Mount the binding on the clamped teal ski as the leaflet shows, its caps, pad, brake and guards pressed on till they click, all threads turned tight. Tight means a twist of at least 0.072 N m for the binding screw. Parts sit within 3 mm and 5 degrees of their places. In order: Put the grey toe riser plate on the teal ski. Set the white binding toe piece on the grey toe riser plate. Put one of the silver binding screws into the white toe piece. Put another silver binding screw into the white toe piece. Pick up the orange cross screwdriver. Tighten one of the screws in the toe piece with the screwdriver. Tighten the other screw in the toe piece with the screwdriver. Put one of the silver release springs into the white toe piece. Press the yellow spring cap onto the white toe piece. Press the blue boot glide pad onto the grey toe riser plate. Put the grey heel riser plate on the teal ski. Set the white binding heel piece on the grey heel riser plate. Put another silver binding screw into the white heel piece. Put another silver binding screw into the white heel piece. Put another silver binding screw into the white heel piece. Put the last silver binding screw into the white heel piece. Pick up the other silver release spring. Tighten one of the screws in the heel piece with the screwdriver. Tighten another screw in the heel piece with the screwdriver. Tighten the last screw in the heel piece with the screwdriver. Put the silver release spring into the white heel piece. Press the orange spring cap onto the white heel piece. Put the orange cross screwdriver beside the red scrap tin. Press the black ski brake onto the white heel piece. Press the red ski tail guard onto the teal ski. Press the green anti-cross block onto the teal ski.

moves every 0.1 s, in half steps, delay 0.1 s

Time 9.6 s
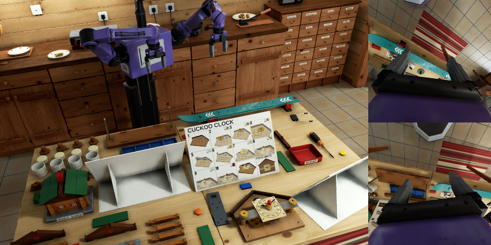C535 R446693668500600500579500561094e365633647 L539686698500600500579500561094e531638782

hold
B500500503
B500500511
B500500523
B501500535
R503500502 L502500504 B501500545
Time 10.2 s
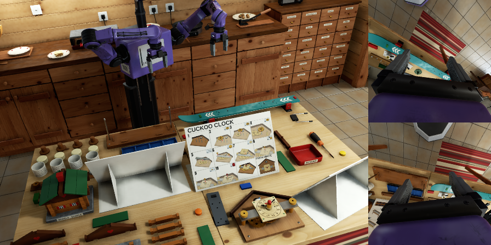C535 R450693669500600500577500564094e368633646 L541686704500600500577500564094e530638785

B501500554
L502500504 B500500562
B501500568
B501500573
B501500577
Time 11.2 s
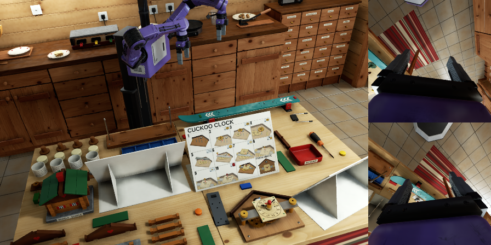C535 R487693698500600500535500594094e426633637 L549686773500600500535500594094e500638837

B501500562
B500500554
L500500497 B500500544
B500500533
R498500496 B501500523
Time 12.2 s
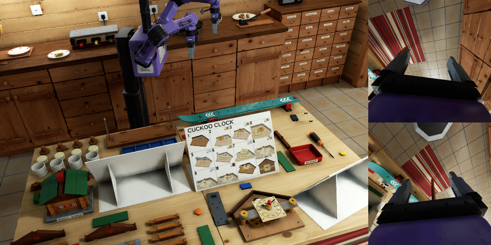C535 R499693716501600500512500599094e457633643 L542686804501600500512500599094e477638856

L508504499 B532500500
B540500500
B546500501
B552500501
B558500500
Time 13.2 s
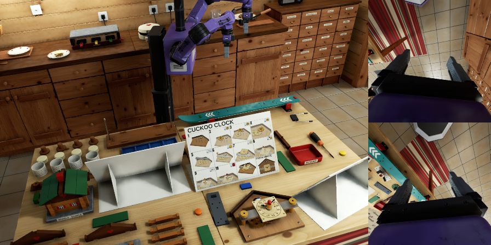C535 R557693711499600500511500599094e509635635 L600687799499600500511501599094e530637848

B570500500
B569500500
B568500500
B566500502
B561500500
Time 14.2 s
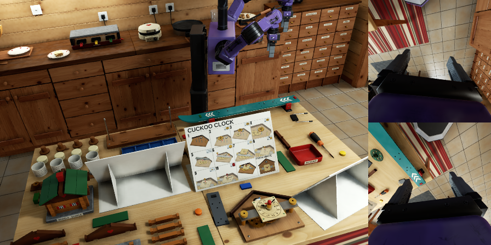C535 R621693703500600500511500599094e575636626 L664686790500600500511500599094e597636839

B522500500
B514500500
hold
B501500497
B499500490
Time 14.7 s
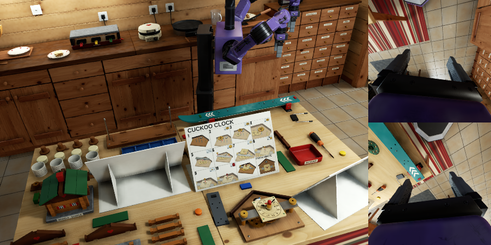C535 R630693702500600500511500599094e585636624 L672686789500600500511500599094e608636838

B500500482
B500500474
B500500467
L502500494 B499500460
R498500493 B499500454
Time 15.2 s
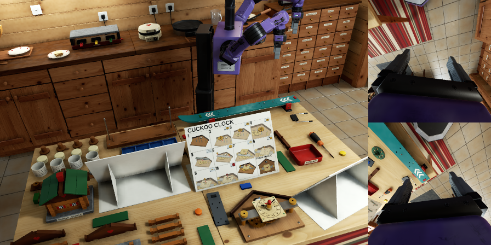C535 R626693695500600500520500598094e577636622 L676686778500600500520500598094e615636833

B500500444
B500500439
R516508505 L518514506 B499500436
B499500433
B499500429
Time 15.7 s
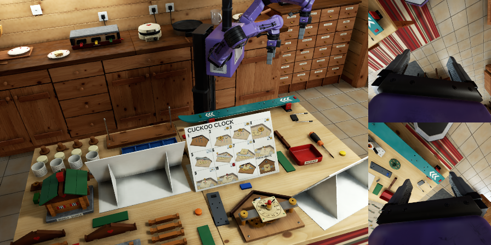C535 R613693677500600500541500591094e556634621 L680685748500600500541500591094e634638819

B498500425
L509504494 B498500421
L503502490 B498500418
B499500417
R497500498 B499500416
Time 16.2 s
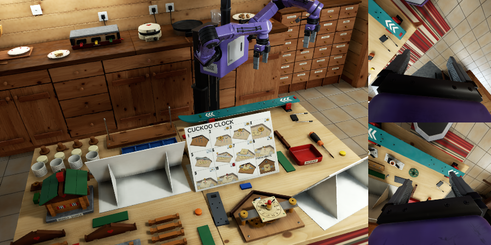C535 R593693661500600500565500576094e523634623 L679686709500600500565500576094e653638790

B499500416
B498500417
B498500418
B499501420
R501502498 B499501422
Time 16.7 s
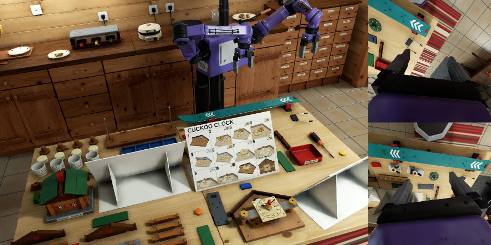C535 R567693651500600500586500552094e488634636 L663686670500600500586500552094e664638754

B499501426
B499501430
B499501435
L503502500 B500501437
B501500442
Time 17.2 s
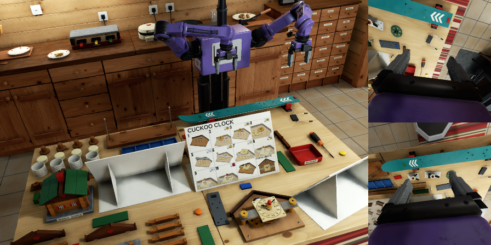C535 R541693649500600500597500525094e459634660 L638686640500600500597500525094e663638717

B501500451
B500500460
B499500466
L504502501 B499500472
R503500500 B499500479
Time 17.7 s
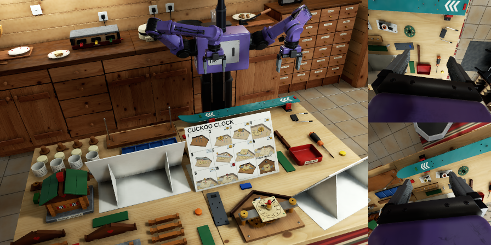C535 R528693650500600500599500511094e450634672 L624686627500600500599500511094e659638701

R502502497 B499500487
R504502495 L502502497 B499500495
hold
hold
hold
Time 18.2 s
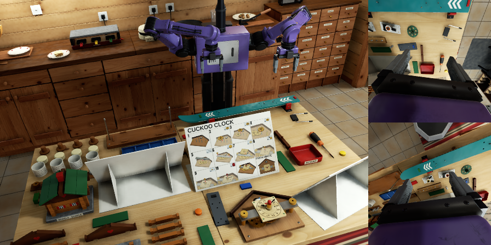C535 R526693651500600500600500508094e447634676 L620686626500600500600500508094e658638697

hold
hold
L484534481500516500475
L468566466500532500500
L453596452500548500500
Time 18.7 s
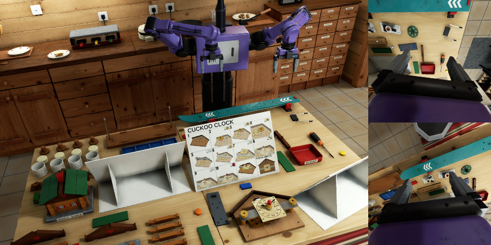C535 R526693651500600500600500508094e447634676 L619688625500600500600500504079e658638697

L446610442500554500500e492538444
L441616438500558500500e489544439
L440618440500560500500e483548437
L440618440499562502500e477550438
L440620440499562502500e471554438
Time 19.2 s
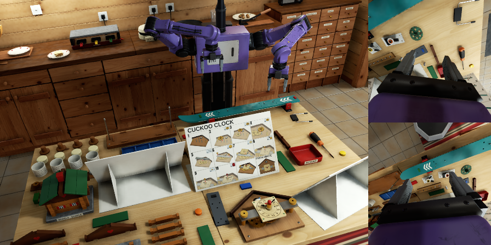C535 R526693651500600500600500508094e447634676 L608710614501600500594499465069e654646682

L440620440499562502500e466556439
L439622439499560502500e462560441
L439620439499560502500e456566442
L439620439499560502500
L440620440500562500500
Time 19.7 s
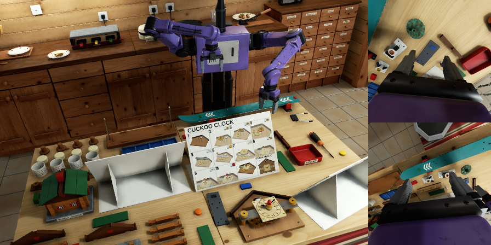C535 R526693651500600500600500508094e447634676 L596734602500600501570500429069e644660667

L442620441497560500500
L450610447497554500500
L460594457497544500500e460560477
L475564471500528500500
hold
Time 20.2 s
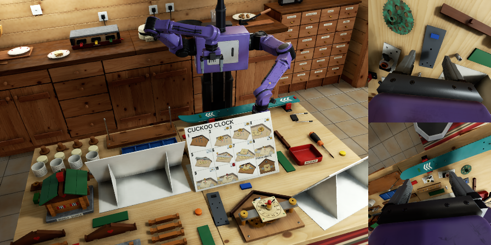C535 R526693651500600500600500508094e447634676 L585756592500600501539501408069e630676657

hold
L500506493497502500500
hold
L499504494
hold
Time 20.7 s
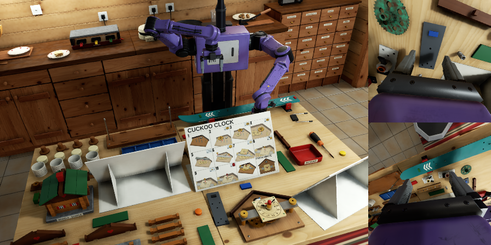C535 R526693651500600500600500508094e447634676 L584758591500600500535500406069e628680656

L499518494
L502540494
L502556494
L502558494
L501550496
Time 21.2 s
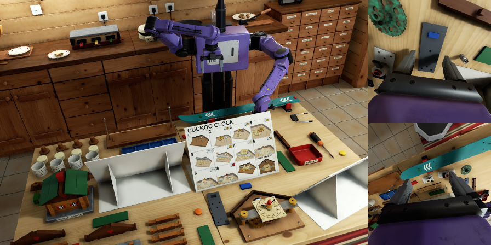C535 R526693651500600500600500508094e447634676 L585764591500600500535500406069e627682656

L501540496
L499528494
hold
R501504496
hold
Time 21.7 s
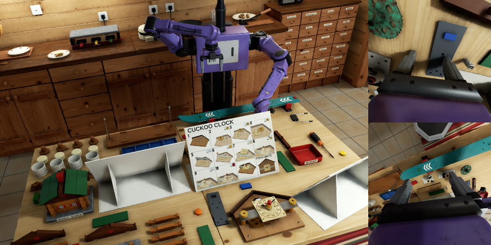C535 R526692652500600499600500508094e447633676 L585768591500600499535499406069e625685655

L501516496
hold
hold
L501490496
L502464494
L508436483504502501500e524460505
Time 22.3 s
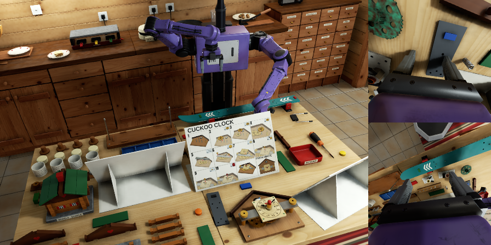C535 R526693651500600500600500508094e447634676 L585768591500600499535499406069e626685656

L515426474
L522450464502504501500
L525486461
L518506466500502500500
hold
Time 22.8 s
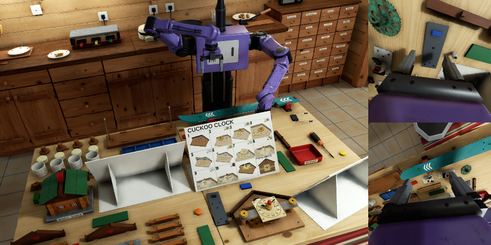C535 R526693651500600500600500508094e447633676 L588757586500600500533500406069e626681655

hold
hold
hold
hold
hold
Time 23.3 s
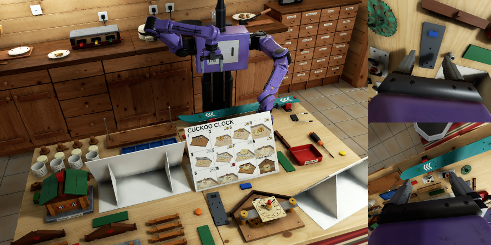C535 R526693651500600500600500508094e447633676 L589758585500600500533500406069e624682655

L500506493
L500506490
L500508487
hold
hold
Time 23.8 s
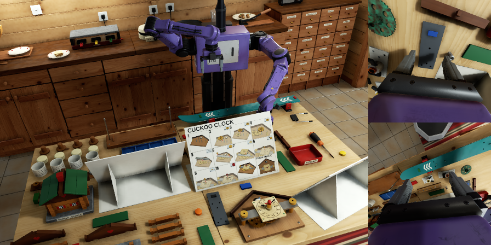C535 R526693651500600500600500508094e447633676 L589758584500600500533500406069e623683655

hold
hold
L500528497
L500550500
L501560498
L501554496500502500500
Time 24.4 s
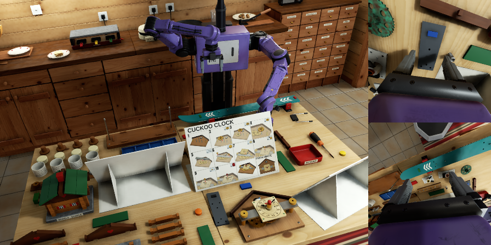C535 R526693651500600500600500508094e447633676 L589761585500600500533500406069e623684655

L500542493
L499534494
L500522493
L500514493
hold
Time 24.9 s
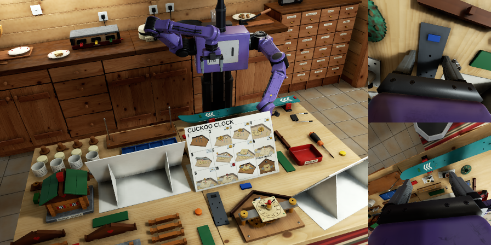C535 R526693651500600500600500508094e447633676 L589769585500600500532500405069e621689655

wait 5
L499504494
hold
hold
hold
L500504493500500500460
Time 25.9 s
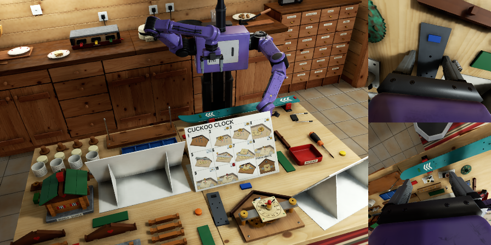C535 R526693651500600500600500508094e447633676 L589770585500600500532500405069e621689655

L500504493500500500460
L500504493500500500460
L500504493501500498490
L500504493501500498490
L500504493500500500490
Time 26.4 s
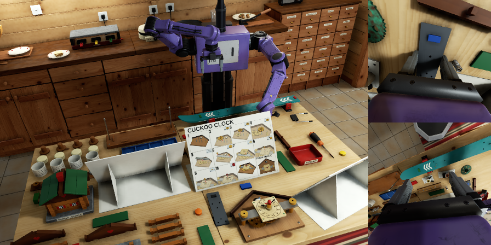C535 R526693651500600500600500508094e447633676 L589770585500600500532500405055e621689655

hold
hold
hold
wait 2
R494522468 L499470494e530468503
R490542437 L497436498e542450507
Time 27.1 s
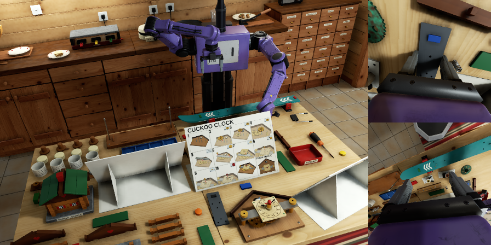C535 R526693651500600500600500508094e447633676 L589770585500600500532500405055e622689655

R483562407 L487408510
R480572394 L472404527
R477578388 L452422554503502500500
R477580385 L438446576503504500500
R477580385 L426472592e534442518
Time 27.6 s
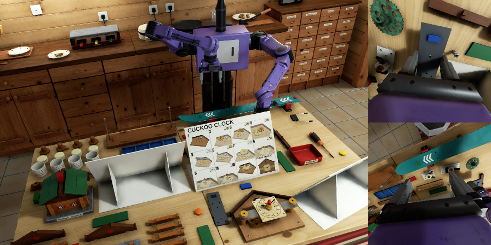C535 R523704634500600500600500508094e449638669 L585754590500600499532499405055e628678656

R477578385 L421488598503504500500e524452515
R480572394 L420498602503504500500e518462513
R482560411 L420500602503504500500
R489542442 L419502604502504501500
L417502603502504501500
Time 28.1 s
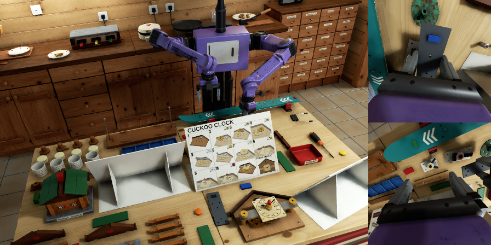C535 R518719613500600500600500508094e454646660 L570749610501600500529500404055e631670658

L417504603502504501500e479464502
R499504494500500500500 L420504600502504501500e468468499
R501502496 L432510587503504500500e470478497
L445514569
L466514542502502501500
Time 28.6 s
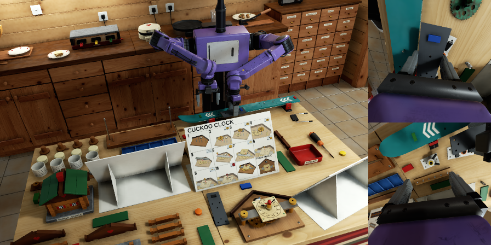C535 R517721609500600500600500508094e455648659 L553750631500600500527500404055e625665657

hold
hold
hold
hold
hold
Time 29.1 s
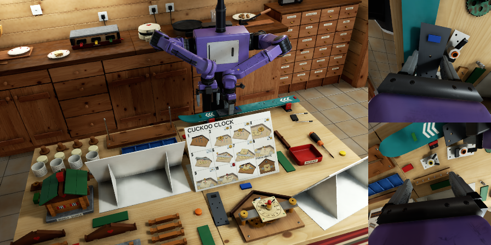C535 R517721609500600500600500508094e455648659 L549751636500600500526500403055e622665657

hold
hold
R502504494
hold
hold
R501504496
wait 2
L494504518
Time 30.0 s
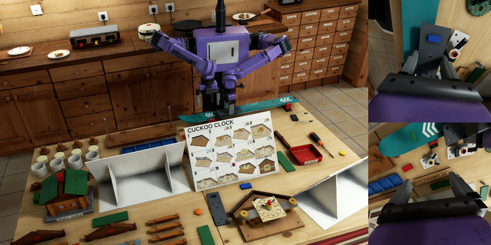C535 R518721609500600500600500508094e456648658 L549751636500600500526500403055e622665657

L489506537500502500500
L485510549
L488512546
L490510530
Le499492502
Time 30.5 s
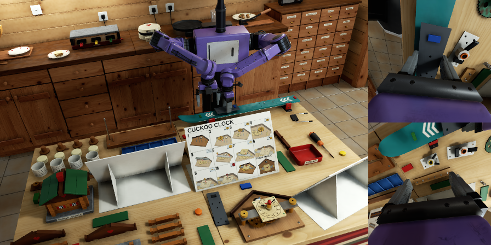C535 R517721609500600500600500508094e456648658 L547752644500600500525500403055e621663657

hold
hold
L501502498
hold
hold
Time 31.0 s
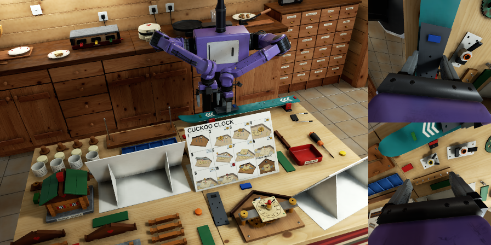C535 R518721609500600500600500508094e456648658 L546753645500600500525500403055e621663657

L500504497
L500508497
L500512497
L500514497
L500516497
L500516497
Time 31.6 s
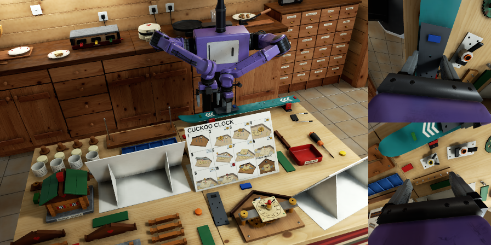C535 R518721609500600500600500508094e456648658 L546754645500600500525500403055e621664657

L498518496
L498516496
L498516499
L498512499
hold
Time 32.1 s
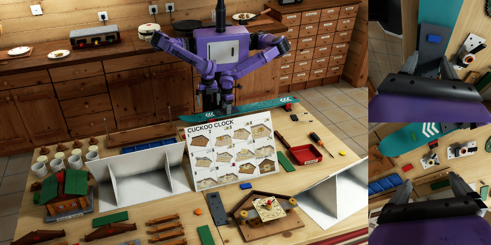C535 R518721609500600500600500508094e456648658 L547757645500600500525500403055e620665656

hold
L500508497
hold
hold
L500502497
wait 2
L500504497500500500500
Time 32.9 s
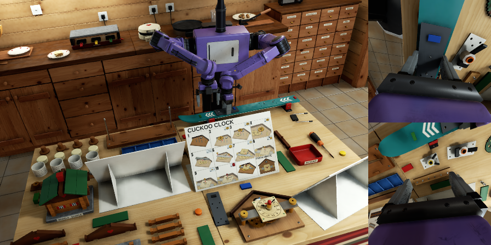C535 R518721609500600500600500508094e456648658 L546757645500600500525500403055e620665656

L500502497
hold
hold
hold
L500502497500500500510
L500504497500500500506
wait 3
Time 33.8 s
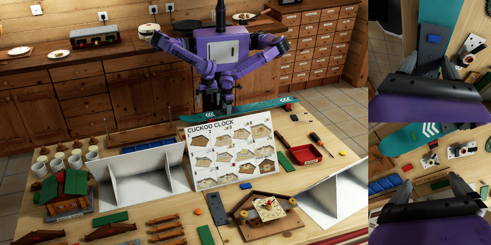C535 R518721609500600500600500508094e456648658 L546757645500600500525500403061e620665656

hold
R501532496500530500460 L504472495
R501560496500562500460 L512444494
R501586496500586500463 L539428485e549448527
R501592496500596500500 L570430477e578454536
R501594496500598500500 L597442471e595466544
